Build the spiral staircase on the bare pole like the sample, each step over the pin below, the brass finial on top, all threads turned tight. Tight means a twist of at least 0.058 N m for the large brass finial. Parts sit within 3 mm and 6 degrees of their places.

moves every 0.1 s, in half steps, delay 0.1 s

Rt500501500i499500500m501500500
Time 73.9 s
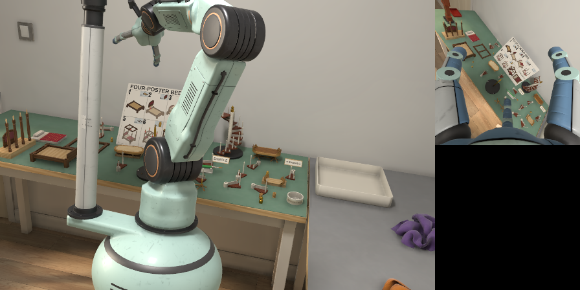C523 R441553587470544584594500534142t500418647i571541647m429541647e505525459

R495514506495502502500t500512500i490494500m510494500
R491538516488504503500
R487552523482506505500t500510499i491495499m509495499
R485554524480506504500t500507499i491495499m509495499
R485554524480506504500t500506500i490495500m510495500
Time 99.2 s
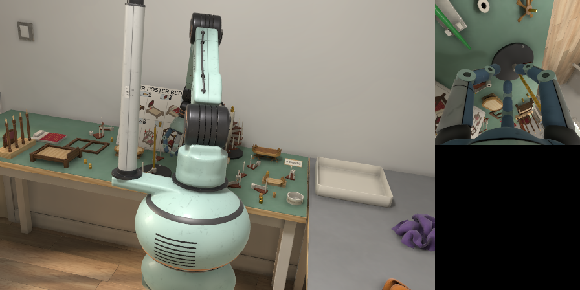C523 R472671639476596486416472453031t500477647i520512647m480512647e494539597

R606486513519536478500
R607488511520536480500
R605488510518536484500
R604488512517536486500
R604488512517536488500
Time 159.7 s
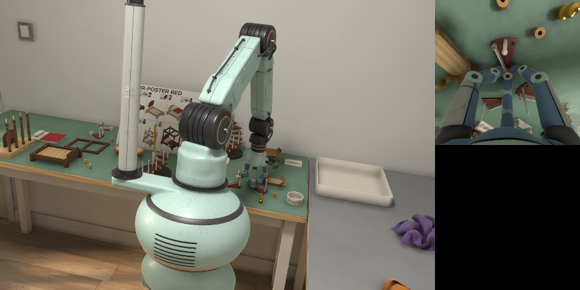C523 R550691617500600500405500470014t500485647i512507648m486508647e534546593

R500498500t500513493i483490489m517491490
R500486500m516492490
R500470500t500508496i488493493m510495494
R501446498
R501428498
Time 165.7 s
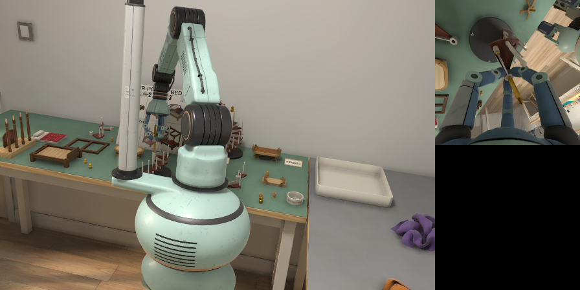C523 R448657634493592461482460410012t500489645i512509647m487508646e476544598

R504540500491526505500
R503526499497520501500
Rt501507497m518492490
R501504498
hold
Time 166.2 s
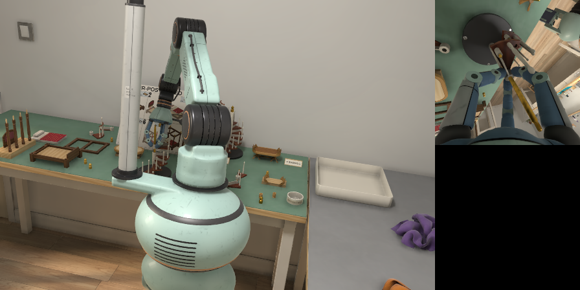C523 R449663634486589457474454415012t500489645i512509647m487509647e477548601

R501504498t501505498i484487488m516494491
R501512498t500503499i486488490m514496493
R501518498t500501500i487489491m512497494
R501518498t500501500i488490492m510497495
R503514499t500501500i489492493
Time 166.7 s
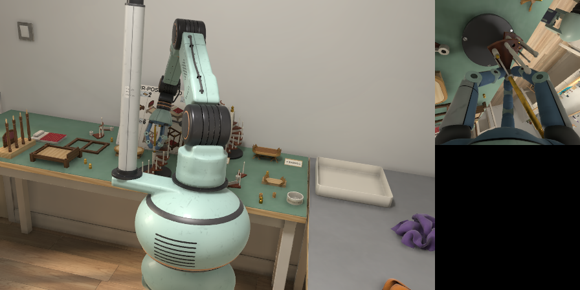C523 R449665634486589457474454415013t500488645i513508647m487509647e477549602

R503512499t500501500i490492494m508497496
R501512498
Rt500500501i491493495
Rm508497496
Ri492493495
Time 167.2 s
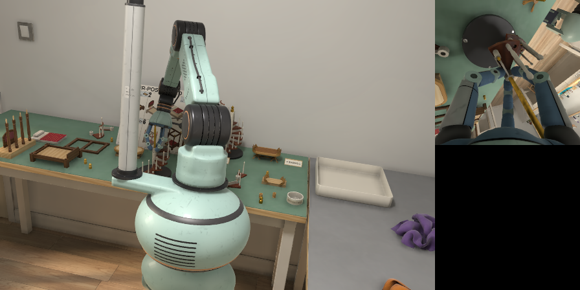C523 R449667634486589457474454415014t500487646i513509647m487509647e477550603

hold
R503502499m507498497
R503496499
R503490499t500502499
R503492499500506500500
R503496499500512500500
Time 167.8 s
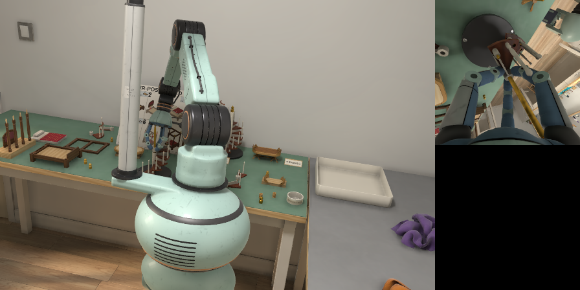C523 R449666634485589457472454416015t500485647i513508647m487509647e477549602

R502502501
R502504501
R502506501
R502508501
R502506501
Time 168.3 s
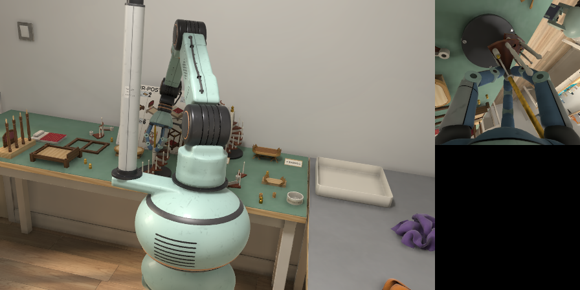C523 R449667634483589457469454417014t500486646i513508647m487509646e478549603

hold
hold
R502502501500498500500
R502502501500494500500t500502499i494495497m505498498
Rt500501500i498498499m502499499
Rt500499500i501500500m499501500
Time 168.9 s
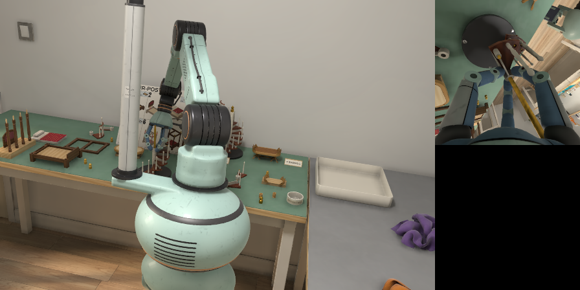C523 R449667634484589457472454416015t500486646i513509647m486509647e477550603

Rt500496500i503501500m497502500
Rt500495500i503501500m497502500
hold
hold
Rm500499500
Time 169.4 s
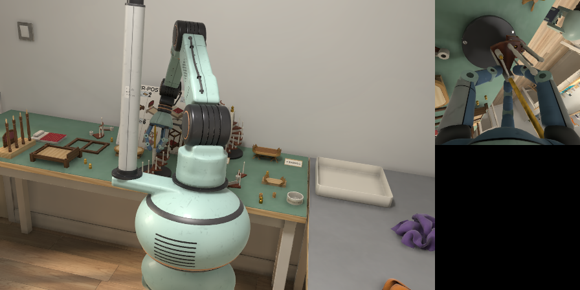C523 R449667634484589457472454416023t500481646i517510647m483511647e478550603

R500498500t500499500i501500499
R500486500
R501472503t500498501i502501500m499500500
R503460508t500498500
R504450515t500496500i503502500m497501500
R506444520t500497500m497501500
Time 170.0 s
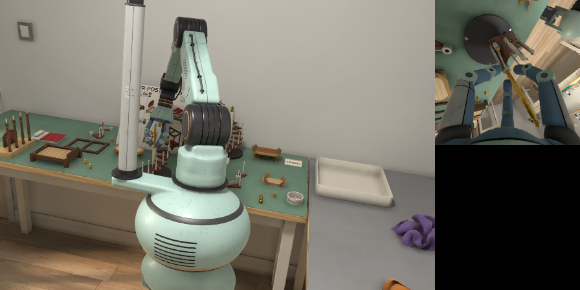C523 R450659636484589457472454416027t500478646i519511647m482511647e479546600

R509440524503504497500
R515444524520528489500i501500500
R520450524537552482500
R523452521545564483500
R522452523548568486500
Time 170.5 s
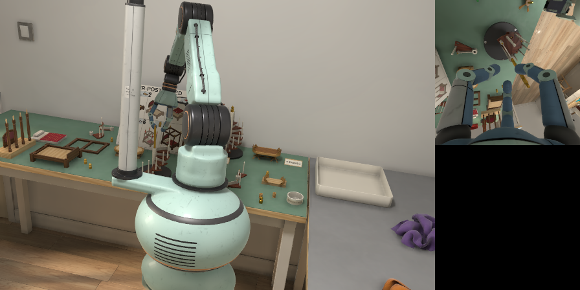C523 R454644643484598484440478423031t500477647i520512647m480511647e483530587

R522452525549570494500
R522454525549570503500
R521460521544562509500
R520466520539556511500
R514474517530542511500
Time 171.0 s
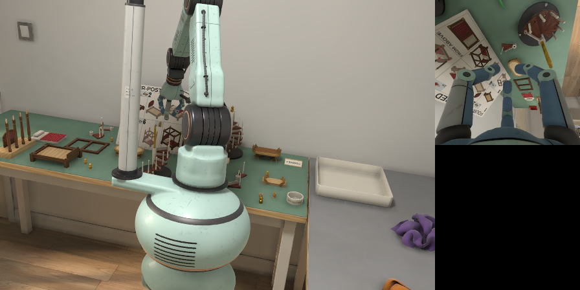C523 R460632651488593535405500468031t500476647i520512647m480511647e488516568

R505486509516520507500
hold
hold
hold
hold
B500502500
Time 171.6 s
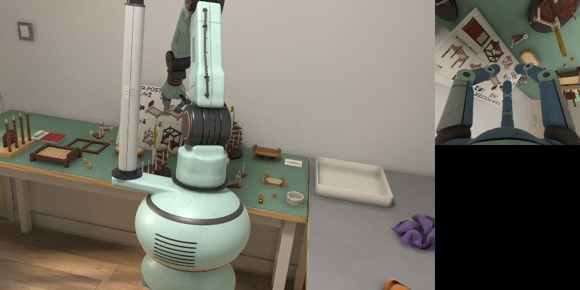C523 R461630652488590543403498477031t500476647i520512647m480511647e489514566

B501505500
B501509500
B502511500
B502513500
B503516500
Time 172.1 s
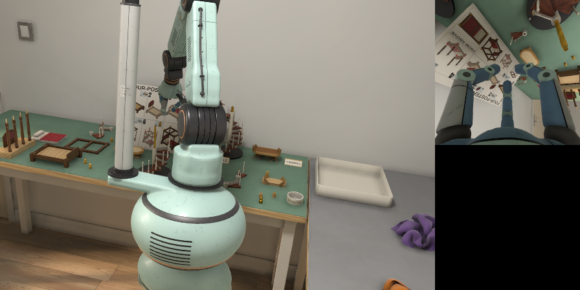C523 R457630654488590543403499477031t500476647i520512647m480511647e484514568

B504519500
B504521500
B504523500
B504526500
B505528500
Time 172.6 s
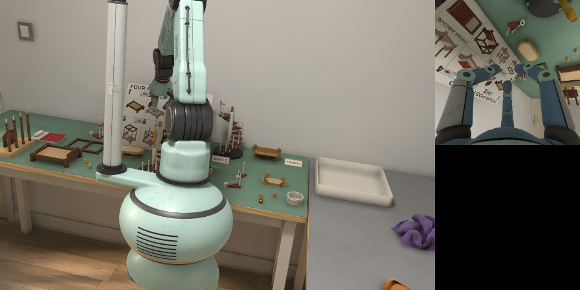C523 R446630659488590543403498477031t500476647i520512647m480511647e474514573

B505530500
B506531500
B506533501
B506535501
B506536500
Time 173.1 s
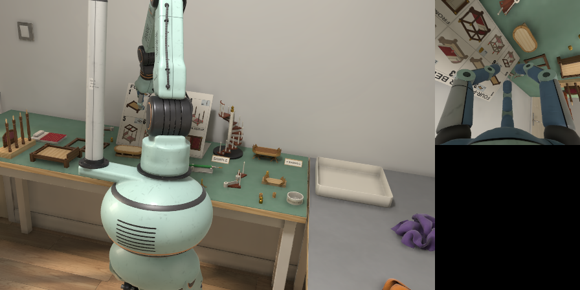C523 R429630667488590543403498476031t500476647i520512647m480511647e457514581

B507536500
B507537500
B507539500
B507540500
B507539500
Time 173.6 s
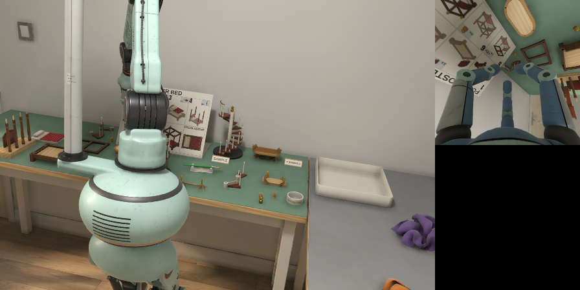C523 R410631676488590542403499476031t500476647i520512647m480511647e438514590

B507540500
B507539500
B507539500
B507539500
B507538501
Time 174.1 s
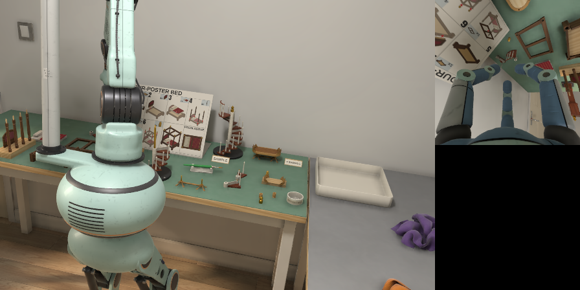C523 R390630686488590543403499476031t500477647i520512647m480511647e418514600

B507537501
B506536500
B506535500
B506533500
B506531500
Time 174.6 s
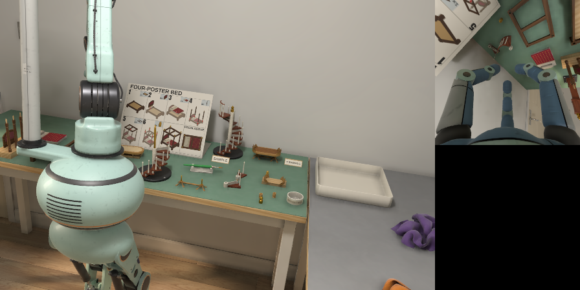C523 R372631694488590542403499476031t500477647i520512647m480511647e400514608

B506530500
B505528500
B504526500
B504524500
B504522500
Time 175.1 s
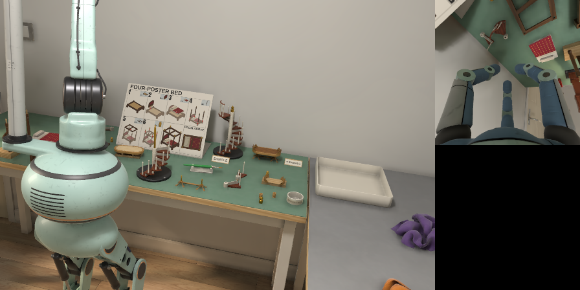C523 R358630701488590543403499476031t500476647i520512647m480511647e387514615

B504519500
B503516500
B502514500
B502511500
B502508500
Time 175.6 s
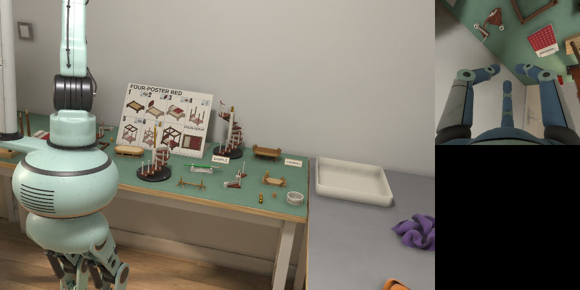C523 R351631705488590543403499476031t500477647i520512647m480511647e379514619

B501505500
B500503500
hold
hold
hold
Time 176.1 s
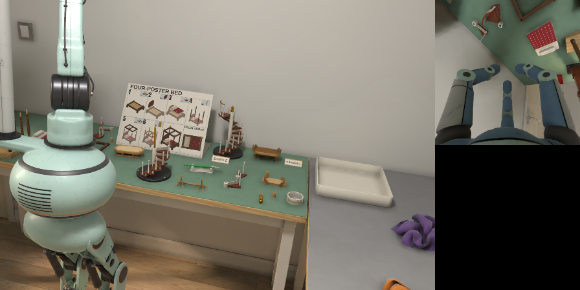C523 R349630705488590543403499476031t500476647i520512647m480511647e377514619

R505504504497506503500
R519526526487532514500
R536548551476562524500
R546560564468578527500
R547562565468582527500
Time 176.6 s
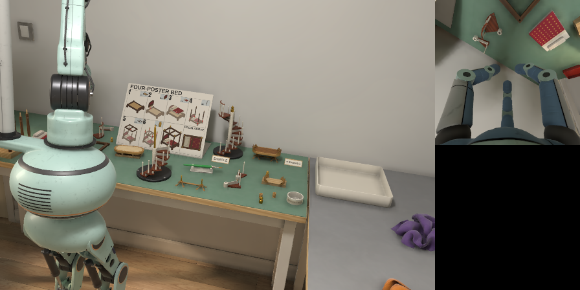C523 R356639714489594532403483517031t500476647i520512647m480511647e378522632

R547560561470582524500
R545558560470582517500
R545558562470580513500
R546560563468584512500
R548562563470584508500
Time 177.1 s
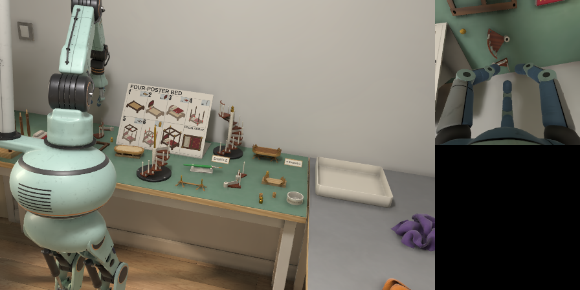C523 R369656731489599511448485584031t500476647i520512647m480511647e382543654

R548562563470586504500
R546560563471586500500
R543556561473578497500
R527534538484550497500
R508510512
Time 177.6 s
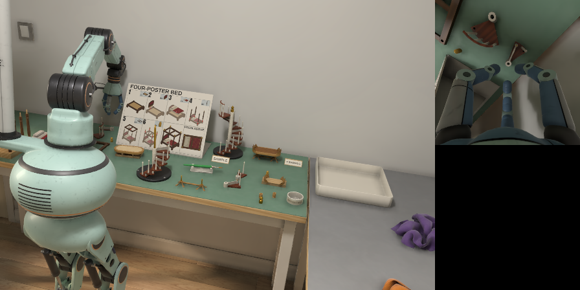C523 R380671745489599492515509598031t500476647i520512647m480512647e386575669

R501496503
hold
hold
hold
hold
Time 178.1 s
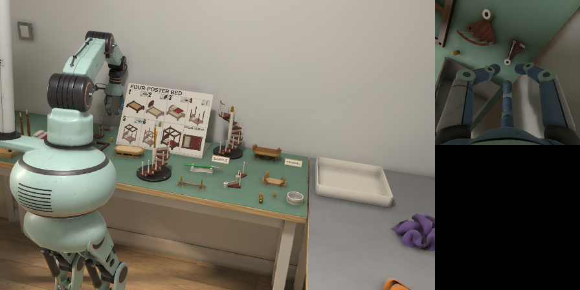C523 R380671745489599493516508598031t500476647i520512647m480512647e386575669

R501524498
R505548498503502499500
R505558498
R503554499
R500550500
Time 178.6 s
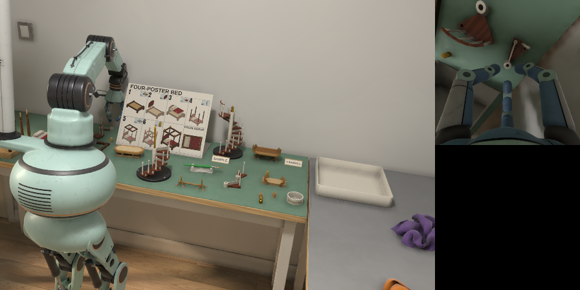C523 R381682745490599494517507598031t500477647i520512647m480512647e387581671

R500542500
R500536500
R500526500
R500514500
hold
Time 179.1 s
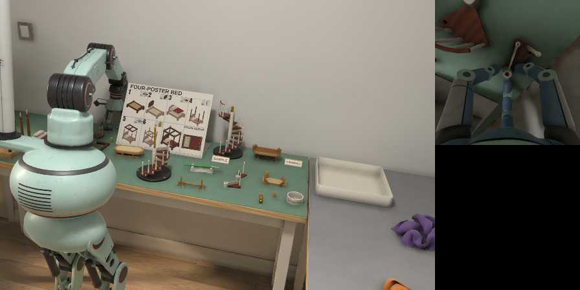C523 R381690745490599495517507598031t500476647i520512647m480512647e387587672

hold
Rt500505500i496498500m505497500
hold
Rt500505500i496498500m505497500
Rt500505500i496498500m505497500
Rt500505500i496498500m505497500
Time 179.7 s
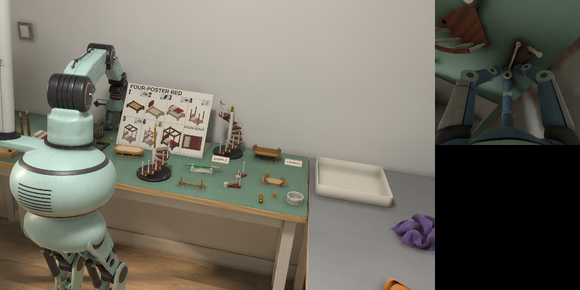C523 R381690745490599495517507598021t500482647i517510647m484509647e387587671

Rt500505500i496497500m505497500
Rt500505500i495497500m505497500
Rt500503498i495497497m505497497
Rt500508495i489494493m511494492
Rt500512492i484491489m517491488
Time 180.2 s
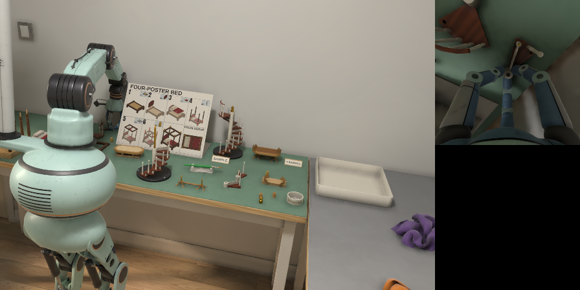C523 R381690745490599495517507598013t500486647i514508647m488506647e387587671

R499498502t500513493i484491490
R500486500t500511494m516492491
R500470500
R500448500
R500428500t500511495
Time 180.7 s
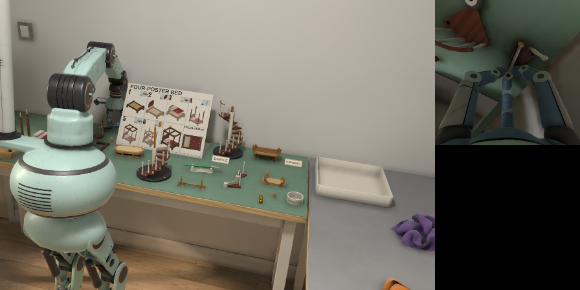C523 R381686745490599495517507598011t500487645i513508646m489505646e387582671

R500420500
R500426500
R500454500
hold
R500500500
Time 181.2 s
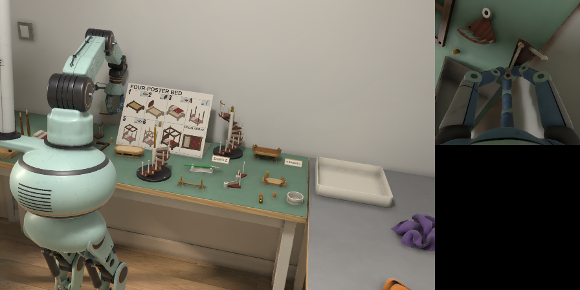C523 R381669745490599495517507598011t500487646i513508646m489505646e387572668

Ri484490491m516493491
R500492500
R500454500
R500412500
R500392500
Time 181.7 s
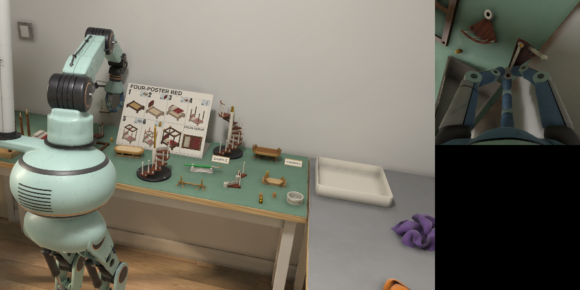C523 R381662745490599495517507598011t500487646i513508646m489506646e387567667

R500388500
R501388498
R504394495500502500500
R514398480503510497500i484490490m517494491
R524406461509520495500
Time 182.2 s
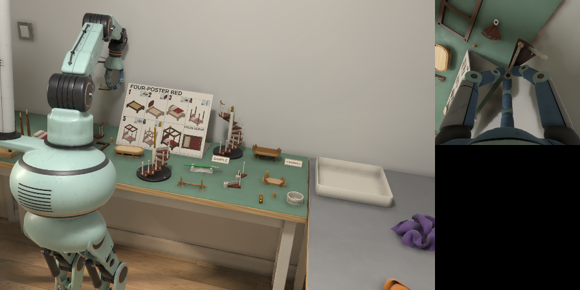C523 R382632744490599496518506598011t500487646i513508646m489506646e387551659

R538428436515532491500
R549458417519542491500
R554482406523546493500
R555500402525546494500
R556510400524546495500
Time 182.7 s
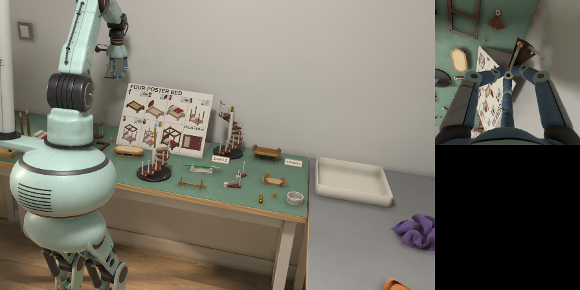C523 R394619724499599516551487585011t500487646i514507646m489506646e390521631

R555514402522546499500
R556514405518546504500
R555512406515544507500
R555512406509544509500
R557512403506546511500
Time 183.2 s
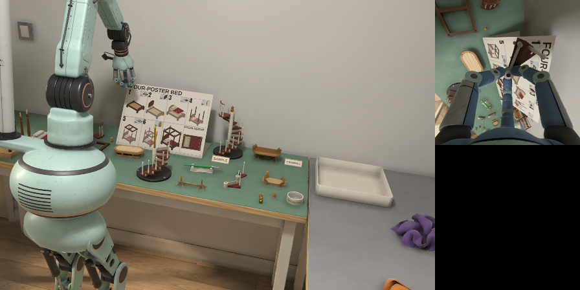C523 R409622698507594533582475552011t500487646i514507646m489506646e392510608

R557510407503544512500
R556510409501542513500
R557512407498544514500
R556510409497544516500
R557510407494544517500
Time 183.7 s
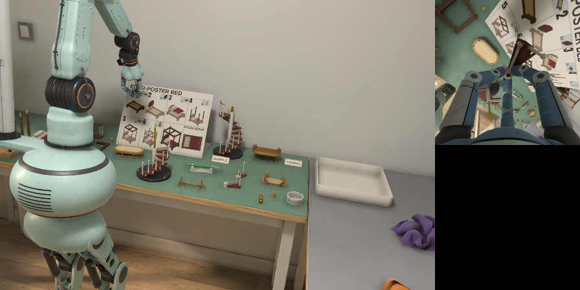C523 R425625672509594532598487512011t500487646i514507646m489506646e391506594

R557510407491544516500
R559512408489546515500
R557512412486544516500
R559510408484544515500
R559510408483546514500
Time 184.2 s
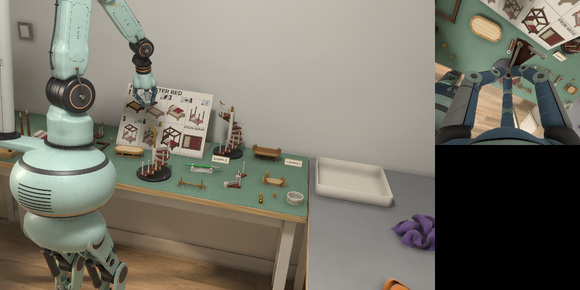C523 R440628647505597522596502471011t500487646i514507646m489506646e392506591

R559512408481546513500
R555510417482542511500
R534506449489526506500
R512502483495508502500
hold
